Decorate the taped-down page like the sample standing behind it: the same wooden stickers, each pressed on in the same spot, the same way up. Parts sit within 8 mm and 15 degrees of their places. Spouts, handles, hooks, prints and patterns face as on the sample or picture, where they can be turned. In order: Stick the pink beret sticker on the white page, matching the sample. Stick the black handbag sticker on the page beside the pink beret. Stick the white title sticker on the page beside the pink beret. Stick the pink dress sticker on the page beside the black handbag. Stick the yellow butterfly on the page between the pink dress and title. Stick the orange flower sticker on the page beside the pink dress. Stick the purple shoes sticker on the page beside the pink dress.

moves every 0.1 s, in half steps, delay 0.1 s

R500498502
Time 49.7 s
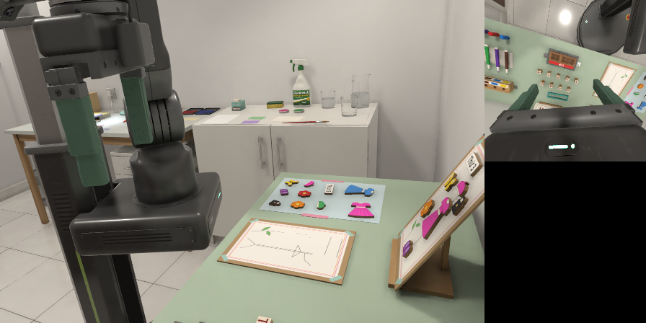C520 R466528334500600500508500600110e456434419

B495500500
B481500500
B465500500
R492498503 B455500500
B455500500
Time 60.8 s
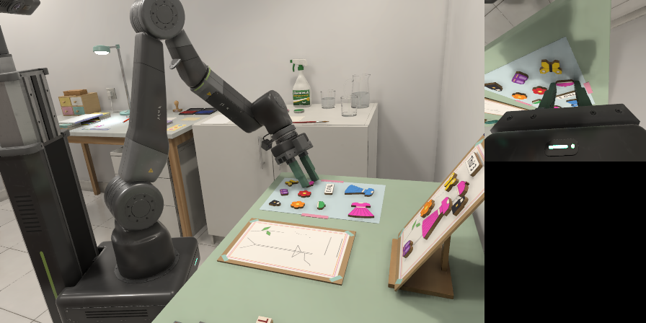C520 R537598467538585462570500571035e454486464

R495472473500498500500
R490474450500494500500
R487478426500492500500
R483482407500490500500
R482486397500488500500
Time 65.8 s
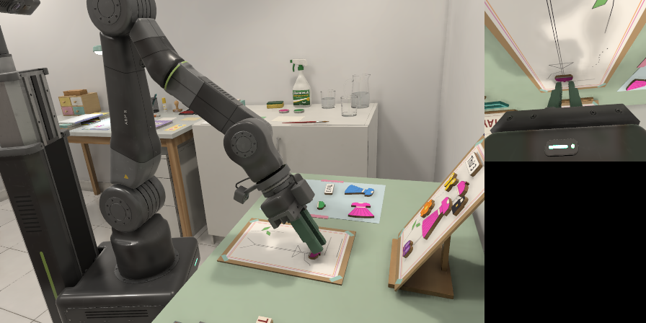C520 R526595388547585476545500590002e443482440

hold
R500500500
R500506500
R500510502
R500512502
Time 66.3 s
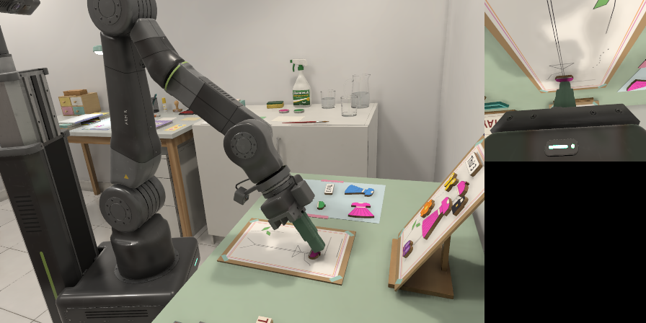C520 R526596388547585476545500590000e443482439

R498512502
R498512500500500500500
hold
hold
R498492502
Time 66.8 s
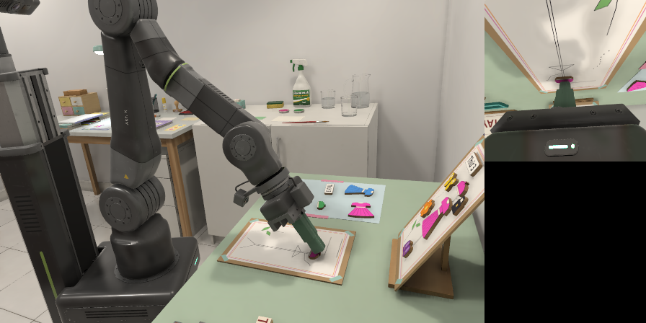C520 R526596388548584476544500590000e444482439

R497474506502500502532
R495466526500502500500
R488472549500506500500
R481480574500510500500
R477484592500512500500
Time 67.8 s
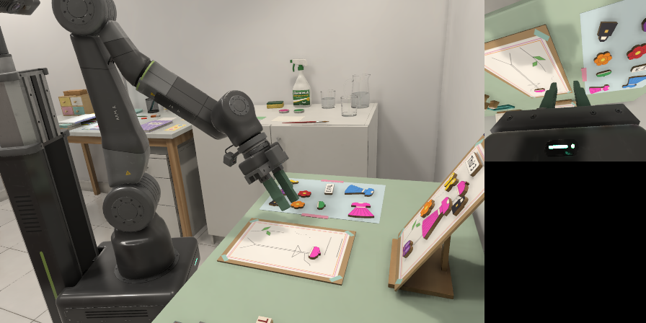C520 R517588422544584468557501582032e423480446

R477510592502510498500
R481514572502508500500
R488514551502506502500
R495510528
R497504510500502500500
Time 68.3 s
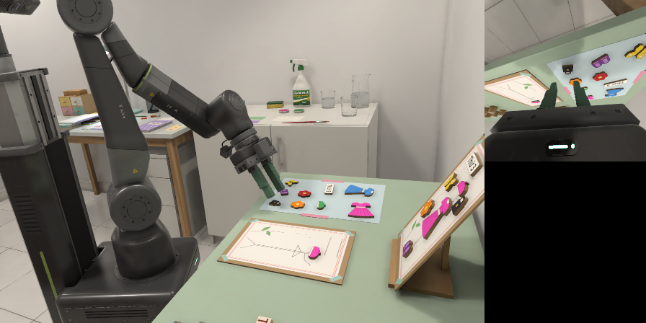C520 R512591442542584465564500577032e422480445

hold
hold
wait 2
R502500498
hold
hold
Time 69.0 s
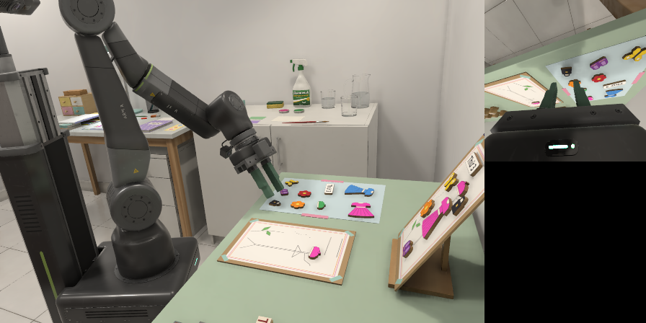C520 R512591442542584465564500577032e423480446

hold
R499518508
R496534516502498500500
R497534512
R498524504500500500487
R500514500
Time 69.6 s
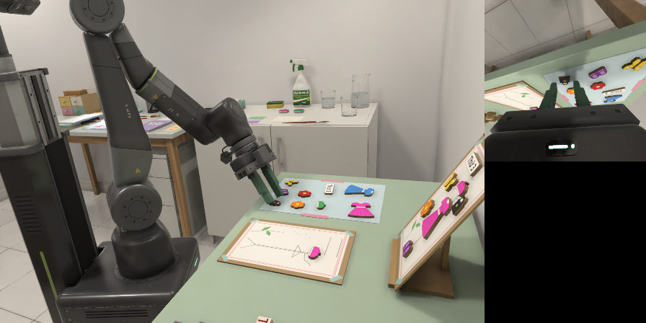C520 R511596444542584466564500577032e428480448

R500506498
R502504498
hold
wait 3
R502492498
R503480494
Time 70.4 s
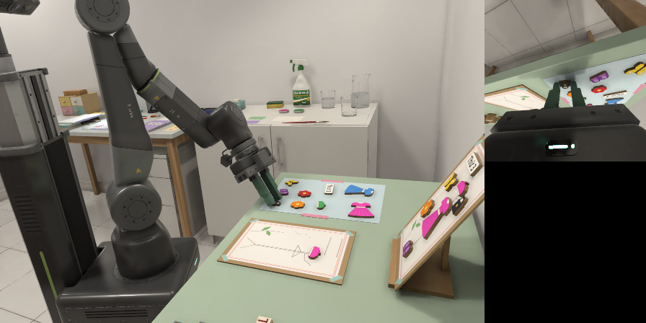C520 R511598444542584465564500577021e430480449

R503472476502496500500
R504472454500494500500
R506476432500492500500
R508482416500490500500
R507486406500490500500
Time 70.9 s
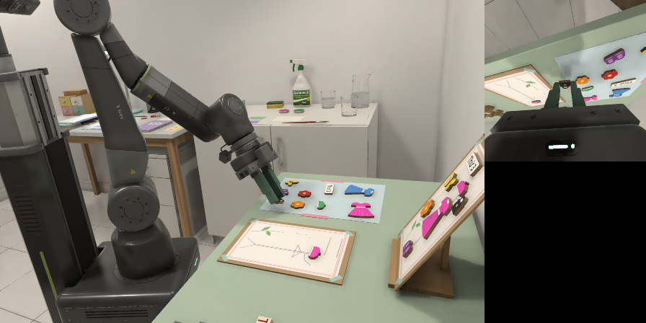C520 R513592433543584468560500580021e422480445

R508490402498490500500
R510494402498488500500
R510498402498488500500
R508502402498488500500
R508502402500490500500
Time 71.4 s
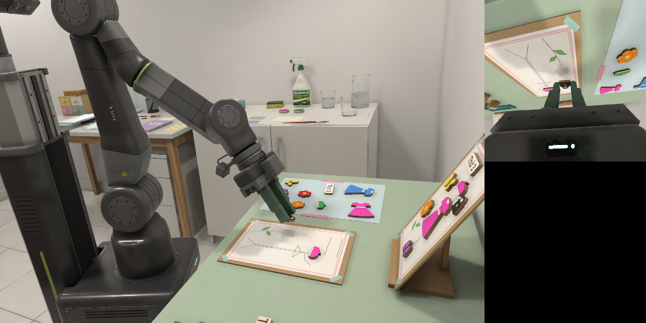C520 R515590407547584473551500586021e423480447

R509506406500490500500
R508508416498490500500
R506510432498492500500
R504510452
R501508476500498502500
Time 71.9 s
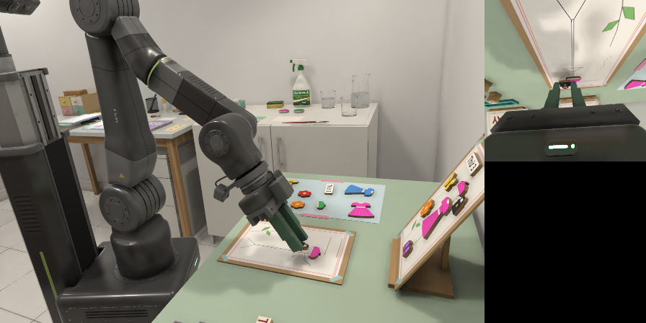C520 R517592385549584477543500590021e434480442

hold
hold
hold
hold
hold
hold
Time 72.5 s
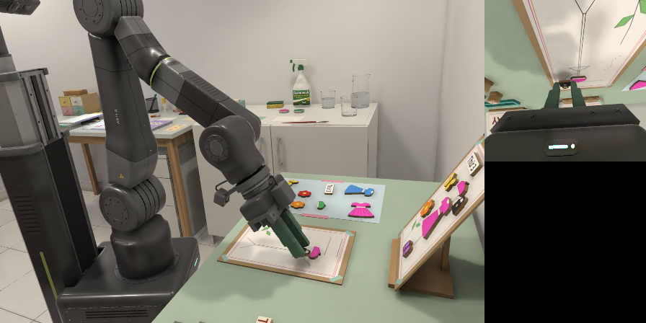C520 R517593383549584477543500590021e436481441

hold
R499510496
R499520492500498500500
R499522494
R500516498500500498505
hold
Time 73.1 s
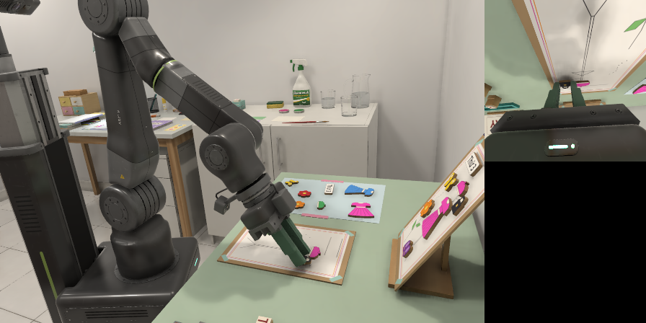C520 R517596382549584478542500591021e439481439

R498502500
hold
hold
hold
R500492500
R502486500
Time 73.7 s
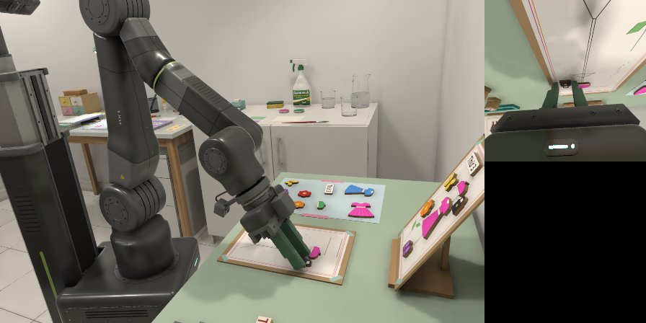C520 R517597382549584478542499591026e440481438

R508488499
R513494496
hold
R504500499
hold
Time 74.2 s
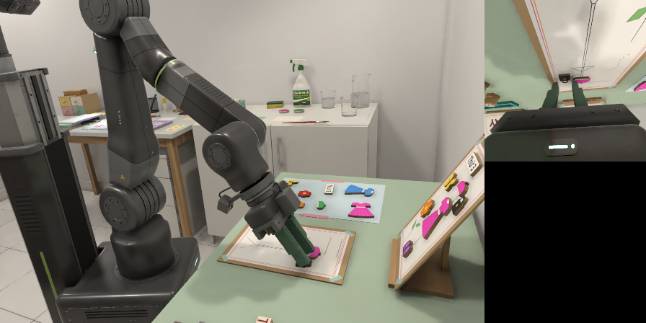C520 R519595381549584478542499591026e440481439

R500498500498500500474
hold
R500498502500500500500
R500500502
hold
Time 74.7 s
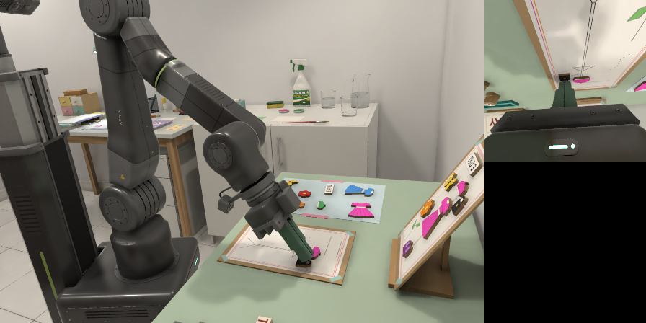C520 R519595381549584477542500591000e440481439

hold
R500502500
R500508500
R500512500
R498512502
R498512502
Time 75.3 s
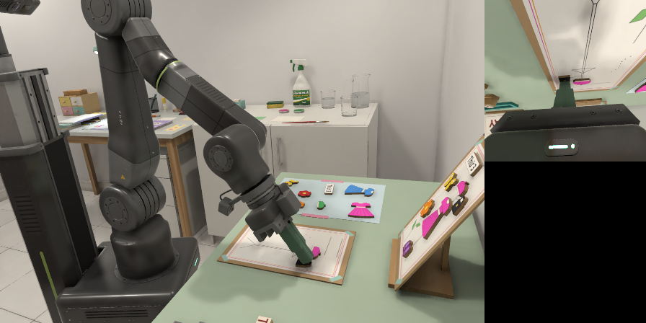C520 R519596381550584477542500591000e441481438

hold
hold
R498492502
R499474506502500502540
R511468526500498502540
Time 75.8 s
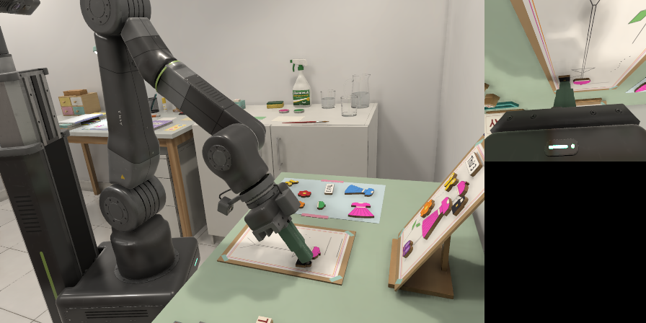C520 R519595381550584477542500591000e440481438

R520474549500498502540
R527482572500496500540
R534484587500496500536
R538488597500496500500
R540490602500494498500
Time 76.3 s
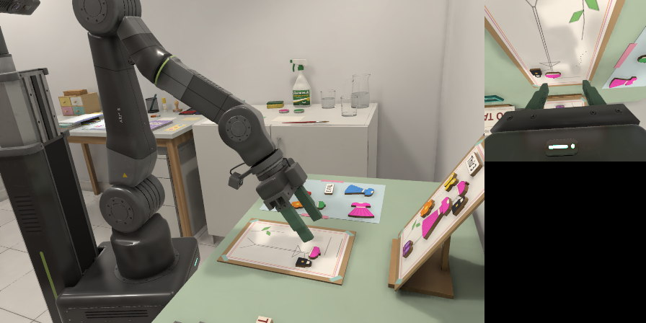C520 R526589398549584478540501592067e435480443

R540494604502494498500
R542498604502494500500
R542500602
R542502602500496500500
R542504602500494500500
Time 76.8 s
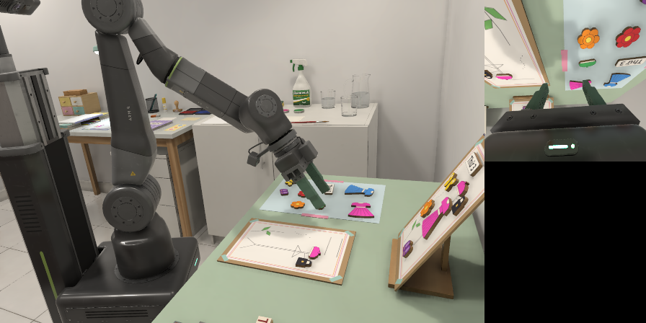C520 R537588426550584480536501593067e437481447

R542506602502494500500
R538506597502494498500
R534508587
R526510568502496500500
R520510549
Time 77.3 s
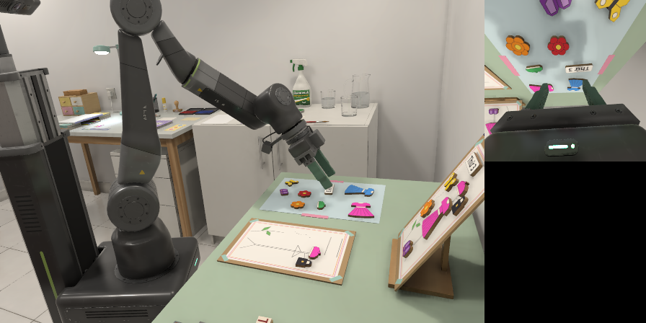C520 R547590451551584482532500595067e446482452

R511506526
hold
hold
hold
hold
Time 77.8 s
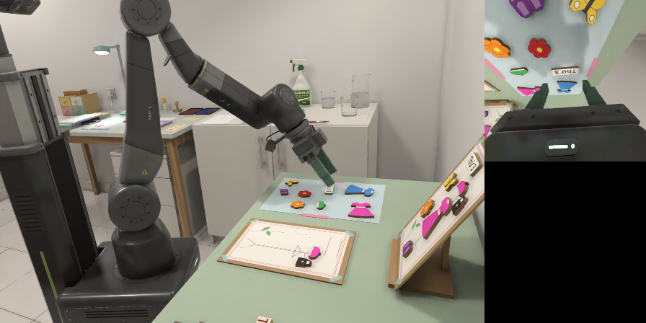C520 R549591456551584483531500595067e450483455

hold
R498500498
hold
R498500498
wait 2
R500516502
R501534506
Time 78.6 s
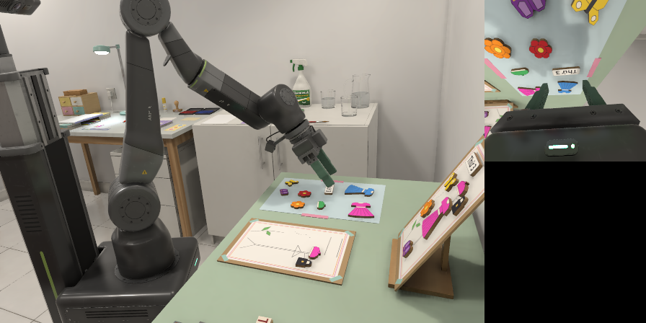C520 R549591456551584483531500595067e449483455

R501534504
R500524502500500500488
R498512500
R500504500
hold
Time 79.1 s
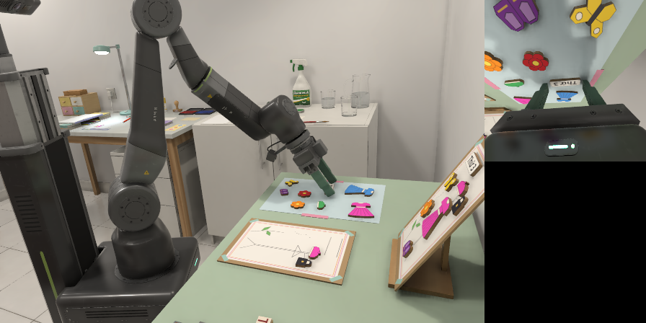C520 R549598456551584483531500595067e455485456

hold
hold
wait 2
R500490498
R499478494
R493470475
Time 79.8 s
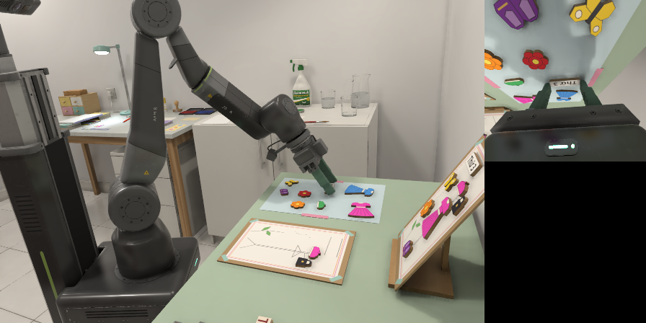C520 R549597456551584483531500595057e455485456

R488472452500502500500
R484478430500504500500
R480482413500506500500
R478486403
R478488399500504500500
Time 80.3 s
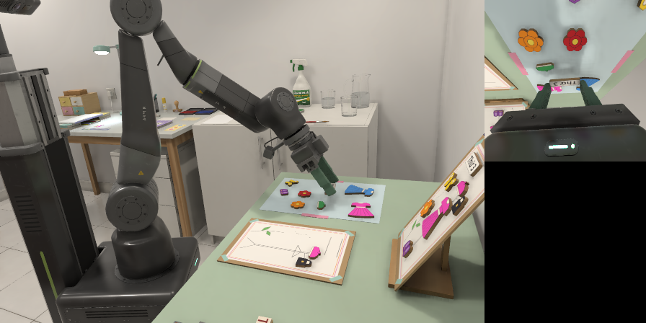C520 R546591439551584482534500594057e447482451

R478492399498506500500
R478496399498506500500
R478500399500506500500
R478502399500506500500
R479506405498506500500
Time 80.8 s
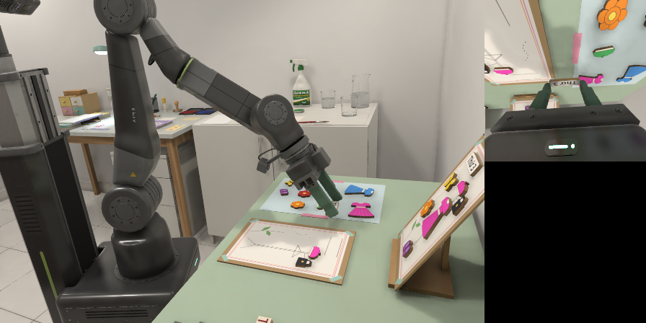C520 R540590412550584480538499593057e443482445

R480508413
R484510432498504500500
R490510452
R495506475
hold
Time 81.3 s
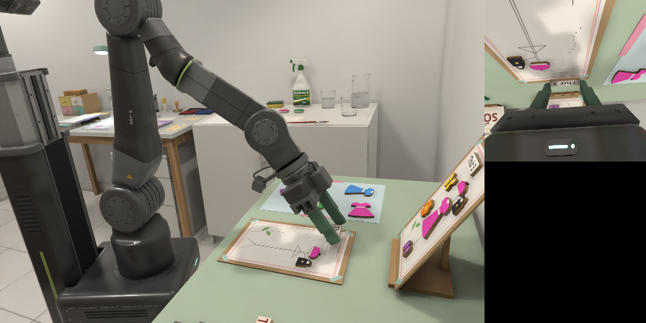C520 R536592394550584478541500591057e446482440

hold
hold
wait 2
R500500502
hold
hold
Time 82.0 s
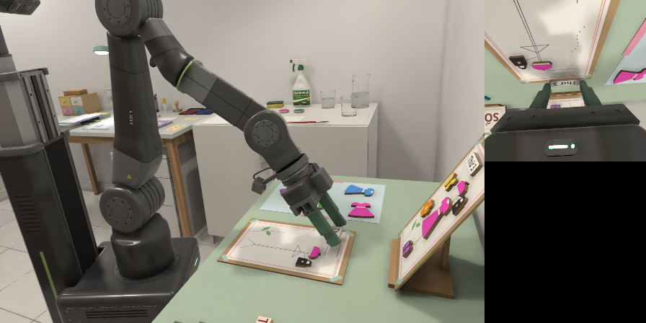C520 R536592393550584478541500591057e447482440

R500498502
hold
R498500500
R497510496
R493520493502498500500
R495522495
R498516498500500500505
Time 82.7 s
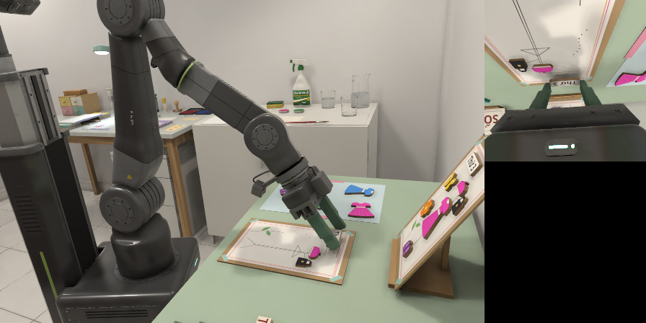C520 R535595393549584479540500592057e448483439

R498508502
R498502502
hold
hold
hold
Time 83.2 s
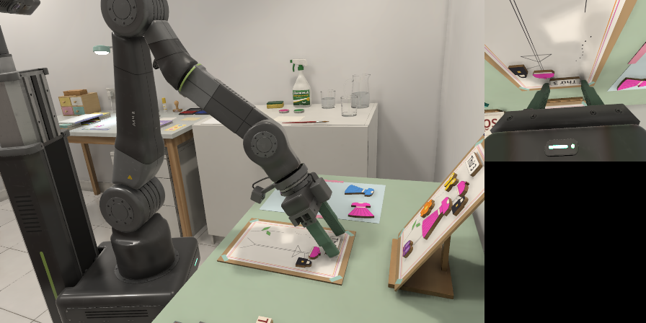C520 R535597393549584479540500592062e450483439

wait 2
R500492500
R502484500500500500460
R500486502500500500460
R500496502500498500460
R500500500500498500460
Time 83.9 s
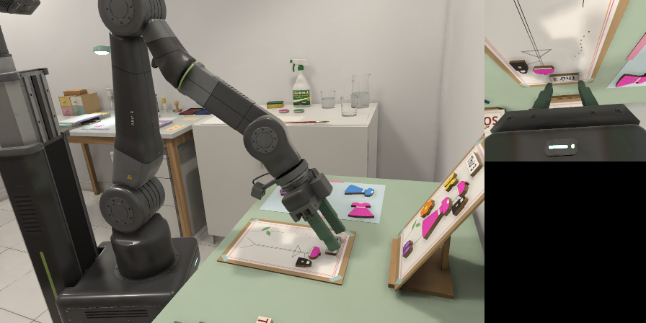C520 R535595393549584479540500592039e448483439

R500500500500500500471
hold
hold
hold
hold
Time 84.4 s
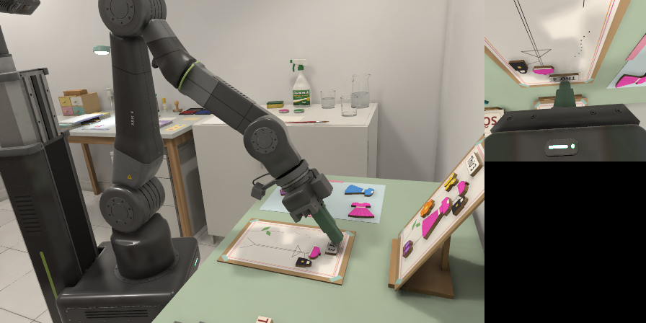C520 R536595393549584479540500592000e448483439

R498504500
R498510500
R500512500
R500510502
R500510502
hold
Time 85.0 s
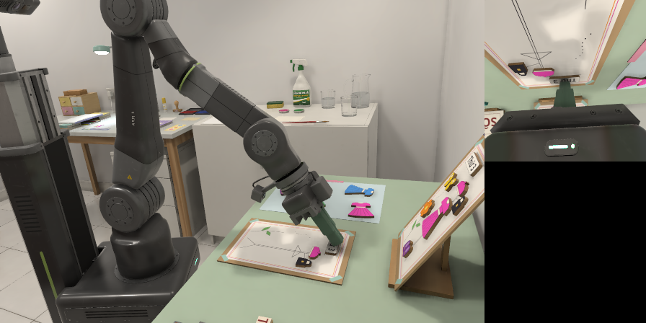C520 R536596393550584479540500592000e449483439

hold
R500492502
R501474504500500502540
R514466518500498500540
R526470537500496498540
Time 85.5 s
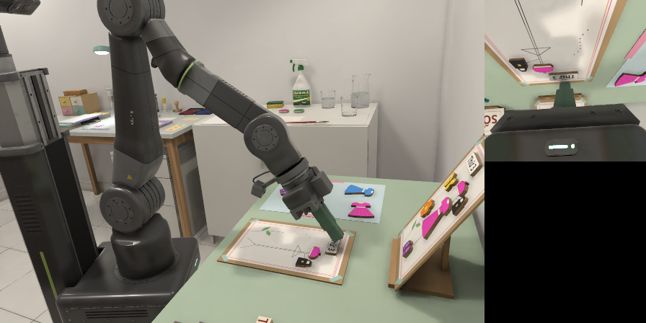C520 R536593393549584478540500592000e448483440

R540480555500494498540
R548486566500494500540
R554492573500494500530
R557494576498492498500
R554500571498492498500
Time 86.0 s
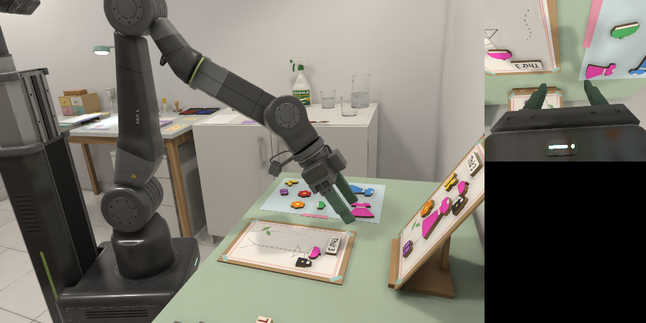C520 R548589410551584481535500594074e449483443

R549504564500492498500
R538510551502494498500
R526510537500496498500
R512506520500498498500
hold
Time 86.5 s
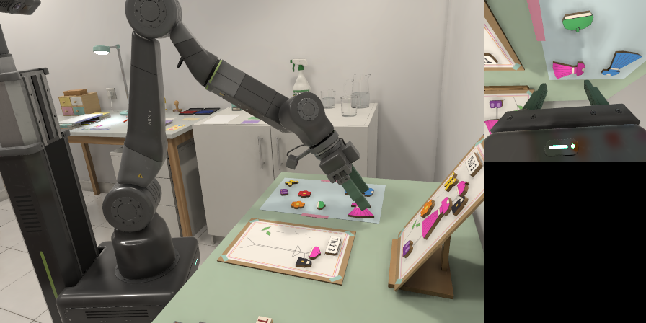C520 R559591424553583483530500595074e457485447

hold
hold
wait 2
R498498498
hold
hold
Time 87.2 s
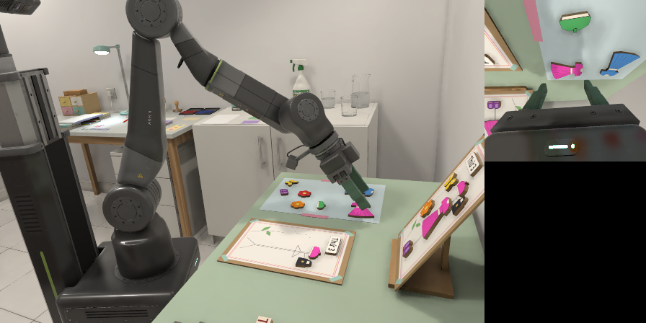C520 R559591424553583483530500595074e457485447

hold
R501518508
R502536514
R501536510
R498524502500500500488
R498512500
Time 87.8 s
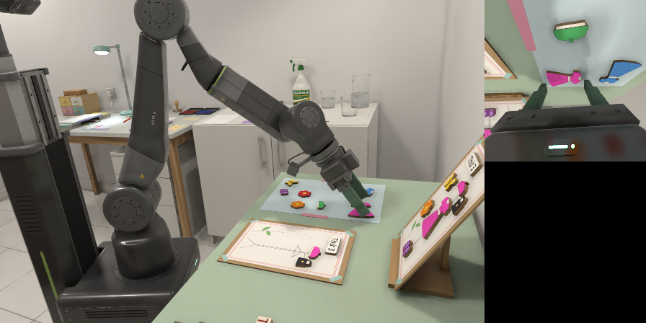C520 R559596425553583483530500595074e461486447

R498504500
hold
hold
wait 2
R498488500
R496476498500502500500
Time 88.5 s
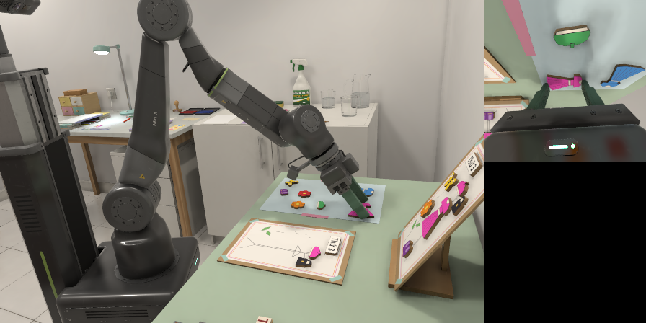C520 R559598425553583483530500595063e462487447

R487472490500514500500
R474476483500528500500
R459478473500540500500
R450482466500548500500
R444486463500554500500
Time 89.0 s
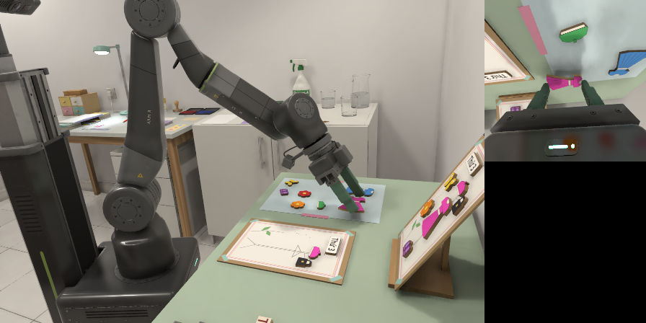C520 R553592421548583472551500586063e456485447

R442490463500558500500
R442492461500560500500
R442494461500558500500
R440496462500558500500
R440498462500558500500
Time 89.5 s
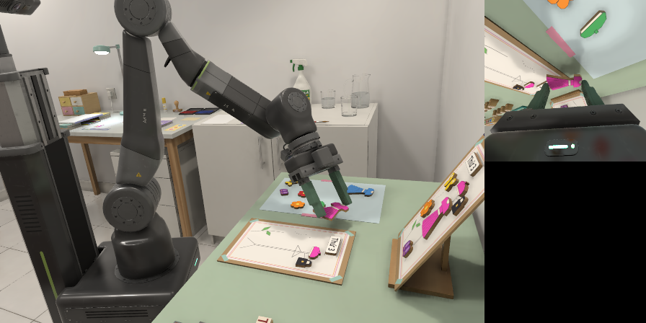C520 R537589410527583451588500548063e451483447

R442502463500558500500
R442504465500558502500
R440504464500560502500
R440504464498558500500
R444506467498554500500
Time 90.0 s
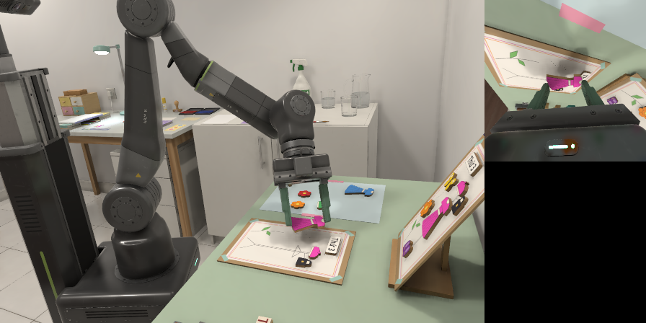C520 R522590400497583445600500495063e453484446

R449508472500550500500
R461508477500540500500
R472508484500526502500
R485504492500514502500
R494500497
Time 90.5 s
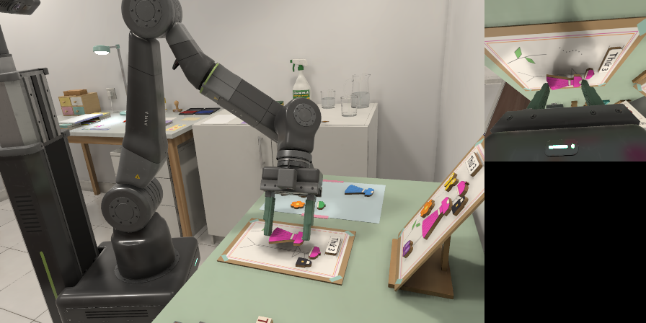C520 R511592394478583449592500460063e457485444

hold
hold
R494510497
R491522495
R492522497
R496516500500500498505
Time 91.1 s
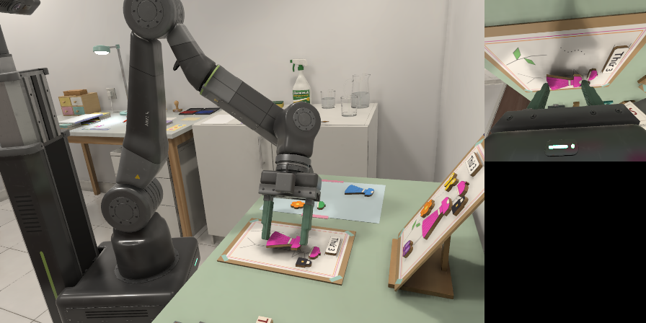C520 R510595393477583449591500459063e458485443

R498508500
hold
hold
hold
hold
